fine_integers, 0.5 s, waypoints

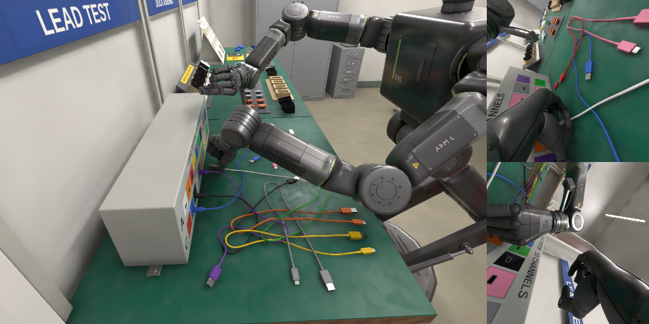R 660 37 212, 89 45 1, -44 87 23, 10, tips 18 29 106, 17 65 108, 6 44 74, -10 40 66, -21 39 60. L 626 91 3, 41 0 -91, 0 100 0, 0, tips 18 -40 107, 19 -51 109, 7 -46 62, -10 -44 55, -22 -42 50. Base. Camera 571 688 431, -2 -83 -56, -100 4 -2
65997,3699,21216,-1837,15738,5460,996,1752,2926,10647,1745,6487,10800,605,4356,7372,-987,4005,6577,-2148,3919,5977,62612,9118,297,2,27194,23,0,1755,-3984,10749,1906,-5115,10863,686,-4569,6233,-993,-4370,5519,-2208,-4184,5029,0,0,0

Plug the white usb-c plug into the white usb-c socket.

65933,3748,21253,-1849,15741,5452,991,1724,2989,10676,1782,6415,10786,597,4370,7397,-988,4005,6582,-2127,3921,5986,62643,9917,97,2,27194,15,0,1851,-4701,10315,2107,-4377,10330,685,-4571,6250,-993,-4394,5365,-2177,-4193,5040,30,39,-2
